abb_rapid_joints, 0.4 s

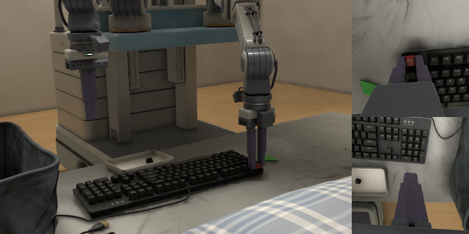R joints 38 48 89 0 42 -34, 669 -486 190, 0 0 -100, -8 -100 0, 0. L joints -31 88 37 -1 55 27, 789 -118 32, 1 0 -100, -7 -100 0, 17. Torso joints 333. Camera 1531 -820 405, -82 52 -24, 54 84 -3
T_ROB_R: MoveAbsJ [37.9,48.3,89.4,0.3,42.2,-33.7], vmax, fine, tool0;
T_ROB_R: g_MoveTo 0.0;
T_ROB_L: MoveAbsJ [-31.0,87.7,36.7,-0.6,55.0,27.2], vmax, fine, tool0;
T_ROB_L: g_MoveTo 16.7;
Set_torso [333.3];

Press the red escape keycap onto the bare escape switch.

T_ROB_R: MoveAbsJ [37.8,48.4,89.3,0.3,42.2,-33.7], vmax, fine, tool0;
T_ROB_R: g_MoveTo 0.5;
T_ROB_L: MoveAbsJ [-30.9,90.0,34.1,-0.6,55.4,27.1], vmax, fine, tool0;
T_ROB_L: g_MoveTo 7.0;
